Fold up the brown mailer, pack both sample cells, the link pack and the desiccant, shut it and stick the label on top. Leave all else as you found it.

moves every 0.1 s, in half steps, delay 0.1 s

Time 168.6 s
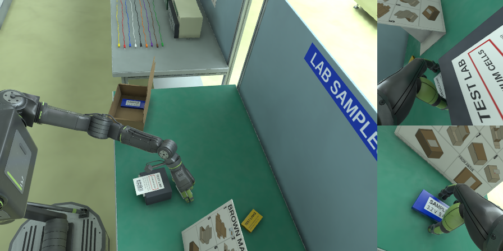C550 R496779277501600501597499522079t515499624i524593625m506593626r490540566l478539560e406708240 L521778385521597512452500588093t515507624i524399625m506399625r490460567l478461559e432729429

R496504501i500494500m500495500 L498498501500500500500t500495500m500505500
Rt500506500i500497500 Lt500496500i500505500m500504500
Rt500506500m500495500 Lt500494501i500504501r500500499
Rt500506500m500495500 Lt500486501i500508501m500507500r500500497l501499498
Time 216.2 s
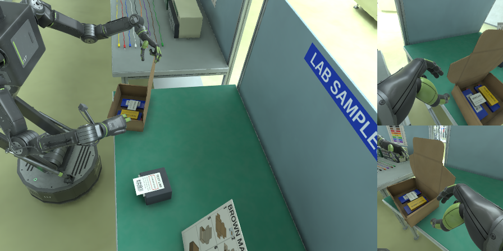C550 R446740444488578561591484538050t515515625i524580625m506580625r490540566l479539560e362738410 L473737553491567426401502515048t515485624i523423625m506421625r490460566l478461560e382733599

R582500488525548521500t500505500r500500499 L523508497493490503500t500493500i500503500m500504500r500500498l501500498
R585498491525548521500t499500500r500500501l500500501 Lt500499500i500500501m500501500r501500500l501500500
R579498493521546519500t500505499i500497499m500497499r500501500l500500499 Lt500494500i500503500m500504500r500500499l500500499
R550500498512530511500t500499500i500499500m500498500l500500501 Lt500502500i500499500m500499500r500500501l500500501
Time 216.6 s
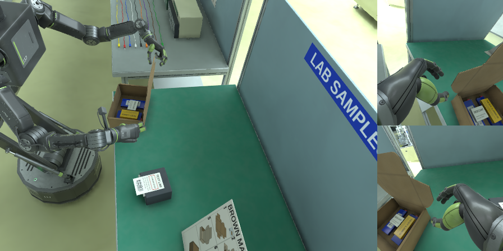C550 R464740441501564577600497501045t515518625i524578625m507578625r490540566l479539560e369737415 L479739552494562421400500508042t515481624i524424626m506425625r490460565l479461559e386733594

R517500502t500499500 L499498498
R501498502500502500500l500500501
Rr500499500
hold
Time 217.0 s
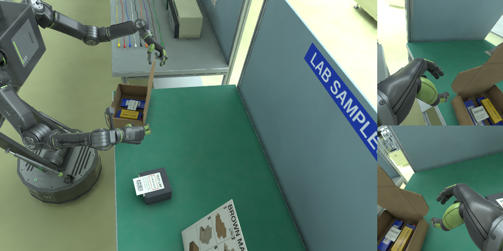C550 R469740441506561579600500492044t515517625i524577625m507576625r490541566l479539560e371736417 L480739552494562422400500508044t515483624i524424625m506424625r490460566l479461560e386733594

hold
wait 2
R497496502
hold
hold
